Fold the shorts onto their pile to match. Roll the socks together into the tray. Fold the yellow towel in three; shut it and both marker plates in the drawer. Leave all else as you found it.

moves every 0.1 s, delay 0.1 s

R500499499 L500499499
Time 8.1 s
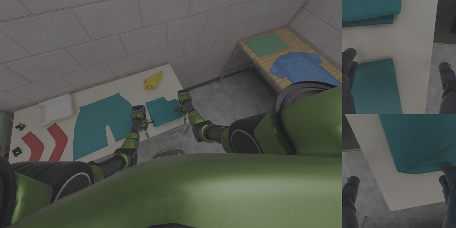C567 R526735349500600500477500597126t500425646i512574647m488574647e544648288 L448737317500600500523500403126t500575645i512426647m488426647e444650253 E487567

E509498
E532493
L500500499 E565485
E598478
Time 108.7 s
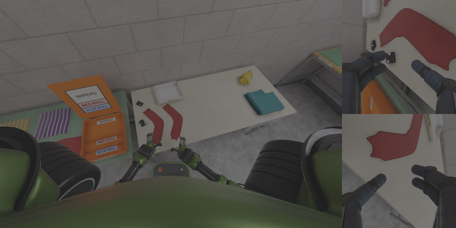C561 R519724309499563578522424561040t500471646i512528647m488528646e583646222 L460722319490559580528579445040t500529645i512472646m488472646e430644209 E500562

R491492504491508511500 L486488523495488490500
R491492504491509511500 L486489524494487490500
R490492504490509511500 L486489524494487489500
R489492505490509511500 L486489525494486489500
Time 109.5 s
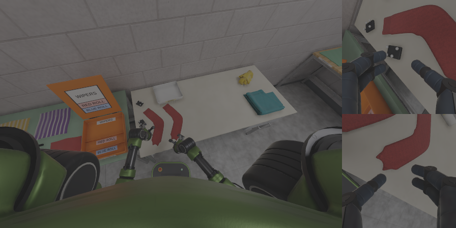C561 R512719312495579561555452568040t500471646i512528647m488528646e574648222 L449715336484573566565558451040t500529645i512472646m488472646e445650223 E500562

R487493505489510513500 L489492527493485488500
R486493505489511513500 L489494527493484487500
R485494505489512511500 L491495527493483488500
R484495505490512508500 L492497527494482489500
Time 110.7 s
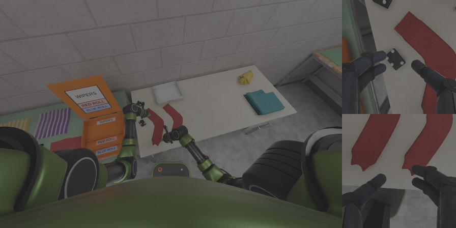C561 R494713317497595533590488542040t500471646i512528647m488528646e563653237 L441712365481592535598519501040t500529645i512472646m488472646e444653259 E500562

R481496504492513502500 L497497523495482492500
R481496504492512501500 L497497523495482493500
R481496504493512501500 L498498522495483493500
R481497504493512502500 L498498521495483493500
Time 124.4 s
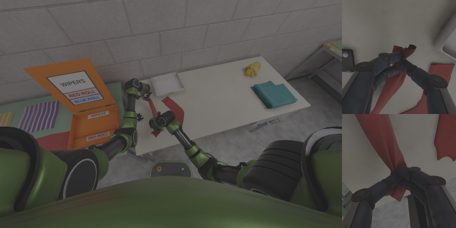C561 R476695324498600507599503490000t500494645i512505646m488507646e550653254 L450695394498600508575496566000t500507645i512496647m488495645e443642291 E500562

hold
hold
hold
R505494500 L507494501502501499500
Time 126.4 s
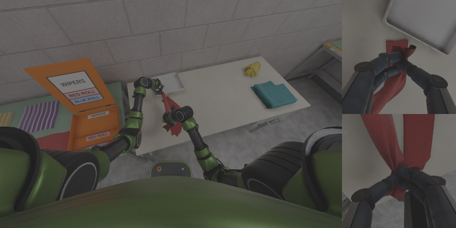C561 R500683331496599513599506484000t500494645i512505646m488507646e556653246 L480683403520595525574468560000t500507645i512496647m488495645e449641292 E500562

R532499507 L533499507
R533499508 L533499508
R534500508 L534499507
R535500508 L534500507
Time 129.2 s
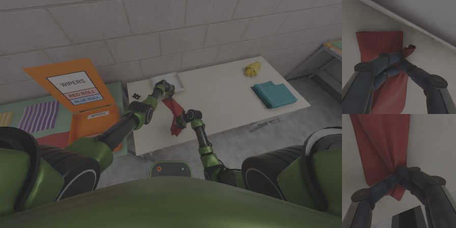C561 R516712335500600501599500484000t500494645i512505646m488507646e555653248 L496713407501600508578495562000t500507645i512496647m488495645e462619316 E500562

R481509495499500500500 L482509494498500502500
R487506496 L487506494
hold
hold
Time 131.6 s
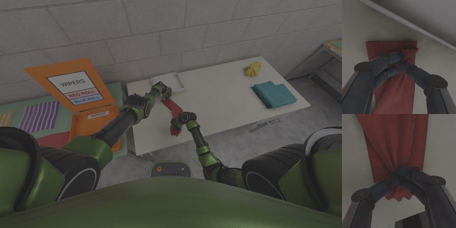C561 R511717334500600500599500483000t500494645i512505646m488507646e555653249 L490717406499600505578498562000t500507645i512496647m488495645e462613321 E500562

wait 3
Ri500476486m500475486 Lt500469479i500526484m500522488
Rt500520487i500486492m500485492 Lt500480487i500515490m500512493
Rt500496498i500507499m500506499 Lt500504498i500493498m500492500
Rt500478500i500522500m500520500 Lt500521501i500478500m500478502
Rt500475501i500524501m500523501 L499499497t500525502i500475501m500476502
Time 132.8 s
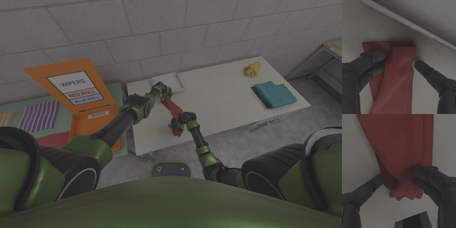C561 R511717334500600500599500484045t500469645i512530646m488531646e555653249 L490717405498600505578498562050t500536646i512471647m488468647e462614321 E500562

Rt500501500i500500501 Lt500494500
Ri500499500m500501500 Lm500501500
R500500499m500500501 Lm500502500
Ri500498499m500499500 L499499497
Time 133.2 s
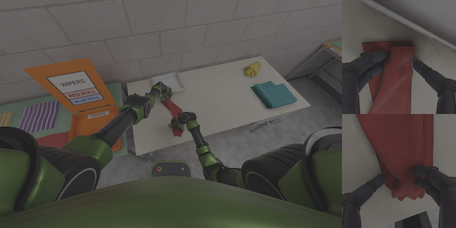C561 R511717334500600500599500484045t500469645i512530647m488532646e555653249 L490717405498600505578498562044t500531646i512471647m488469647e462614321 E500562

Rm500498500 Lm500502500
Ri500499500m500498500 Lm500502500
R500500500 L500498498
Rm500498500 Lm500502500
L500498498
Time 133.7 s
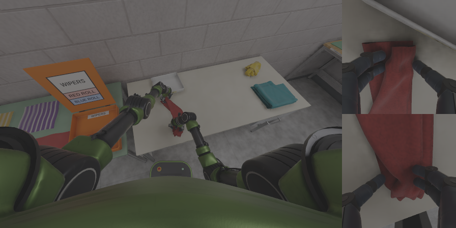C561 R511717334500600500599500484043t500470645i512529646m488530646e555653249 L490717405498600505578498562043t500530646i512471647m488471646e461614321 E500562

R500500499
L499499497
hold
hold
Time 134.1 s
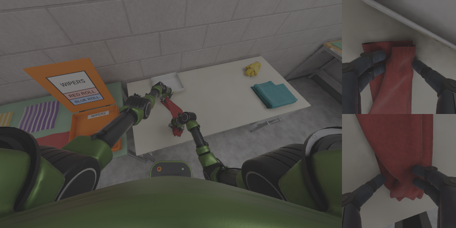C561 R511717334500600500599500483042t500470645i512529646m488529646e555653249 L490717405498600505578498562042t500530646i512471647m488472646e461615320 E500562

hold
Rm500499501
Ri500500501
Lm500499500
Rm500499500
Ri500501500
R500499499 L500497498m500499501
R500493499 L500490499
R500485499 L500482499
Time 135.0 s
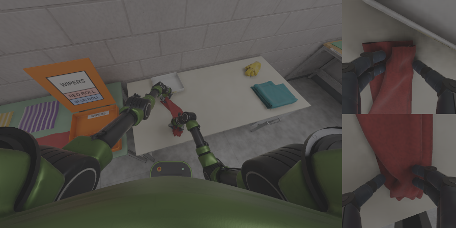C561 R511717333500600500599500484042t500470645i512529647m488529647e555653249 L490717405498600505578498562043t500530646i512471647m488471647e461617318 E500562

R500477500 L499475497
R501472500 L498471495
R504470503 L497470491m500500499
R507471505m500500499 L494470487
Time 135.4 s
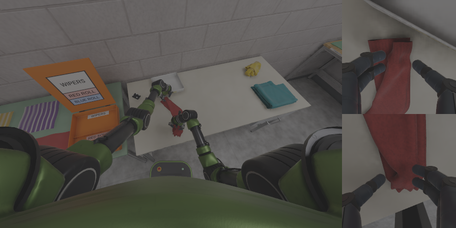C561 R511708334500600500599500483042t500470645i512529647m488529647e555653249 L489707404498600506578498562043t500530646i512471647m488471647e459628309 E500562

R509473508 L492473482
R510477509m500501500 L491477480
R508484506 L494484484
L497492491
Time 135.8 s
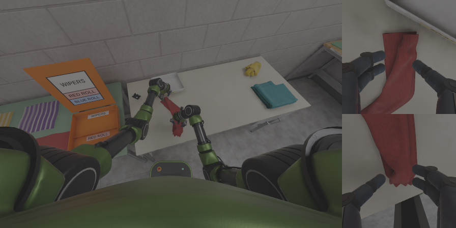C561 R515699337500600500599500483042t500470645i512529647m488529647e554653251 L487699398498600506578498562043t500530646i512471647m488471646e456636300 E500562

R501497500
R500499500
hold
hold
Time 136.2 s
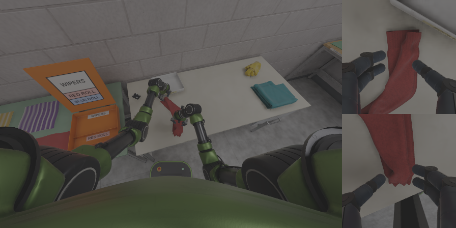C561 R515699337500600500599500483042t500470645i512529647m488529647e554653251 L487699398498600505578498562043t500530646i512471647m488471646e456636299 E500562

R510498502501503500500
R523496505501506500500
R534494509502509501500
R540493510502511501500
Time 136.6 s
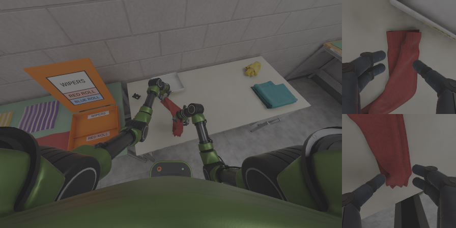C561 R521698340499600501597501478042t500470645i512529647m488529647e555653251 L487698398498600505578498562043t500530646i512471647m488471646e456636299 E500562

R543493511503512501500 L500499499
R546493512503513501500
R549493513503513501500
R551492514503514501500
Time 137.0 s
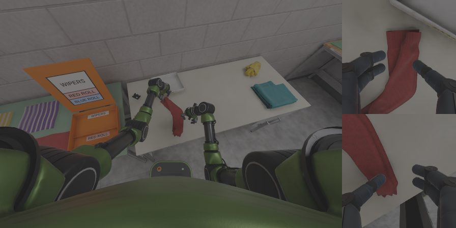C561 R538695344497600504593504463042t500470645i512529647m488529647e555653250 L487698398498600505578498562043t500530646i512471647m488471646e456636299 E500562

R553491515503514501500
R553491515503515501500
R552492514503514501500
R550492513503514501500
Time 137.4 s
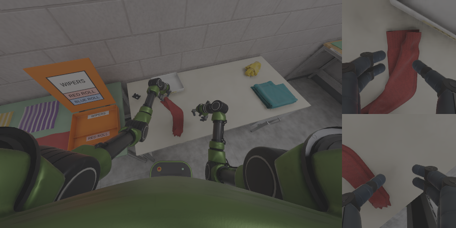C561 R556692350496600508584508447042t500470645i512529647m488529647e557653252 L487698398498600505578498562043t500530646i512471647m488471646e456636299 E500562

R547492512503513501500
R544493512502512500500
R540493511502511500500
R537494510502510500500
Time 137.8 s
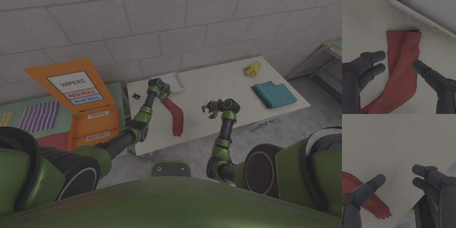C561 R573690355496599512575510435042t500470645i512529647m488529647e559653257 L487698398498600505578498562043t500530646i512471647m488471646e456636299 E500562

R526495507502507500500
R513497503501504500500
hold
hold
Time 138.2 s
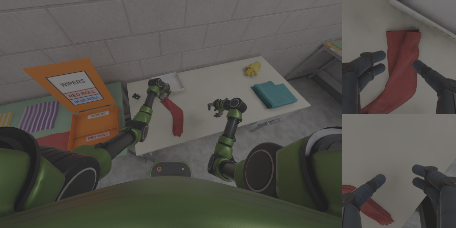C561 R580689357496599513571512430042t500470645i512529647m488529647e560652259 L486698398498600505578498562043t500530646i512471647m488471646e456636299 E500562

hold
R499499499
hold
R499499499
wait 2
R499499499
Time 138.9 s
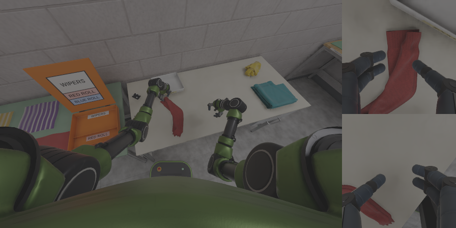C561 R579689357497599513571512430042t500470645i512529647m488529647e561652259 L487698398498600505578498562043t500530646i512471647m488471646e456636299 E500562

L499499499500501501500
R499499499 L499499499501503502500
L499500500503505503500
L498500500504507505500
L498500501506509506500
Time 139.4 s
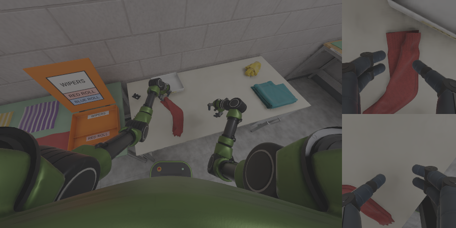C561 R579689357497599513571512430042t500470645i512529647m488529647e561652259 L486699398495600508581499558043t500530646i512471647m488471646e456636299 E500562

L497499502507511508500
L497499503508514509500
L498498503509516511500
L499497504511519513500
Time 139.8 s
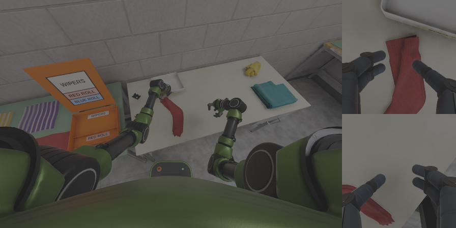C561 R579689357497599513571512430042t500470645i512529647m488529647e561652259 L485698400486597519590504544043t500530646i512471647m488471646e457637297 E500562

L500496505512521514500
L502494506513523515500
L503492507514525517500
L506491507515527518500
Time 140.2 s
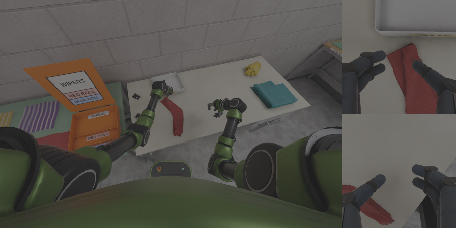C561 R579689357497599513571512430042t500470645i512529647m488529647e561652259 L485697402477589539597517520043t500530646i512471647m488471646e458639294 E500562

L509488507515529519500
L512487506516531520500
L516485505517533521500
L520484503517535522500
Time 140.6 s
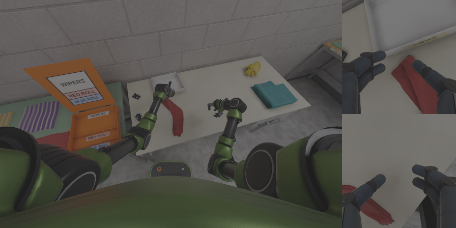C561 R579689357497599513571512430042t500470645i512529647m488529647e560652259 L490692406476573564591540489043t500530646i512471647m488471646e460641290 E500562

L524483501517536523500
L528483498518537524500
L532482495518539525500
L536484490518540525500
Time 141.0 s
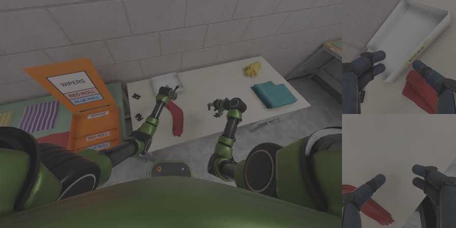C561 R579689357497599513571512430042t500470645i512529647m488529647e560652259 L502685406496549587558572462043t500530646i512471647m488471646e460644285 E500562

L539484486517541526500
L541487480517542527500
L541488475517543527500
L541492469517543527500
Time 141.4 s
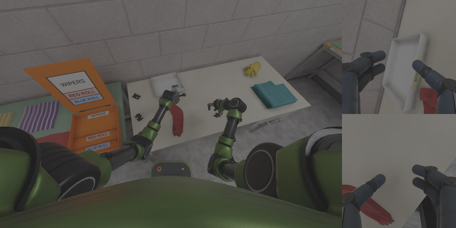C561 R579689357497599513571512430042t500470645i512529647m488529647e560652259 L515680401525535590515591460043t500530646i512471647m488471646e461646279 E500562

L540496465517543528500
L538500460516543528500
L534503456515543528500
L529506453514543528500
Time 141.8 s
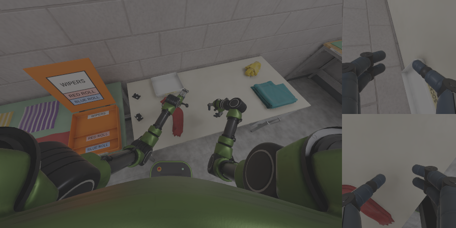C561 R579689357497599513571512430042t500470645i512529647m488529647e560653259 L530680387558534574467593484043t500530646i512471647m488471646e460648273 E500562

L524509451514543529500
L518512451514542529500
L512513451513541528500
L506515452512540528500
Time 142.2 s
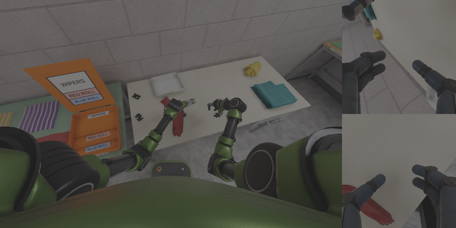C561 R579689357497599513571512430042t500470645i512529647m488529647e560652259 L538684369575548545438574525043t500530646i512471647m488471646e459650268 E500562

L500516453511539528500
L495516456510537528500
L490515458510536527500
L486513462509534526500
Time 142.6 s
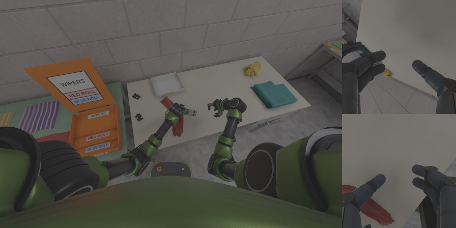C561 R579689357497599513571512430042t500470645i512529647m488529647e560652259 L537691353569570518437546563043t500530646i512471647m488471646e458651263 E500562

L483512466508533525500
L481511470508531524500
L479509474507529523500
L478507477507527523500
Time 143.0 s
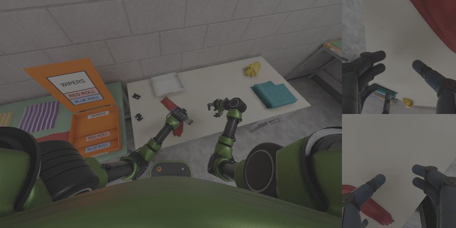C561 R579689357497599513571512430042t500470645i512529647m488529647e560652259 L531695341549587502457522588043t500530646i512471647m488471646e456652259 E500562

L478505481506525521500
L478504483505523520500
L479502486504520518500
L481500489504518516500
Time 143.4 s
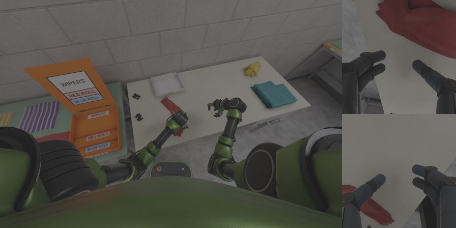C561 R579689357497599513571512430042t500470645i512529647m488529647e561652259 L522697335525597497481507598043t500530646i512471647m488471646e454653256 E500562

L482499491504516515500
L484499493503514513500
L486499494503512511500
L489498495502510509500
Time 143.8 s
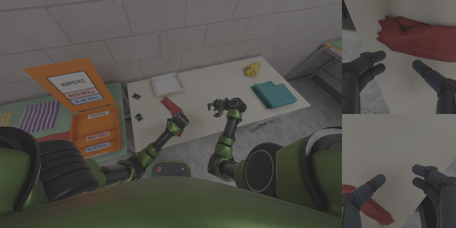C561 R579689357497599513571512430042t500470645i512529647m488529647e561652259 L516697332506600499500501600043t500530646i512471647m488471646e453653254 E500562

L491498496502508507500
L494498497501506505500
L496499498
hold
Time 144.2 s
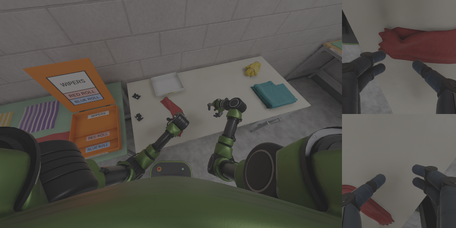C561 R579689357497599513571512430042t500470645i512529647m488529647e561652259 L514697332500600500507500600043t500530646i512471647m488471646e452653253 E500562

hold
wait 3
L498500499
hold
hold
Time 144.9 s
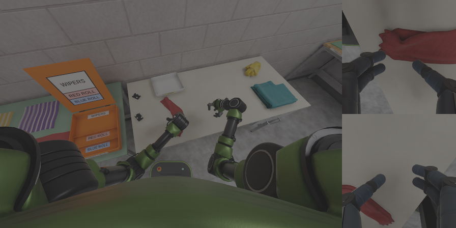C561 R579689357497599513571512430042t500470645i512529647m488529647e560652259 L513697332500600500507500600043t500530646i512471647m488471646e452653253 E500562

L499499499
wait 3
R499502499 L499502499
R499509499e500509500 L499509499e500509501
R499518499e500518500 L499519499e500518500
